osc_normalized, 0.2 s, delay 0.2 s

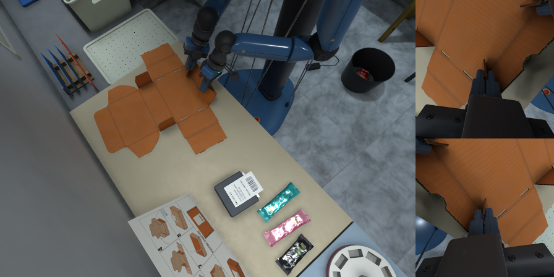R 395 -58 820, 44 -2 -90, 82 -39 42, 6. L 396 72 820, 44 0 -90, -83 -36 -41, 6. Base. Camera 595 532 1617, -12 -31 -94, -87 50 -5

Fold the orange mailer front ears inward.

[0.000, 0.000, 0.000, 0.000, 0.000, 0.000, 0.99, 0.000, 0.000, 0.000, 0.000, 0.000, 0.000, 1.00, 0.000, 0.000, 0.000]
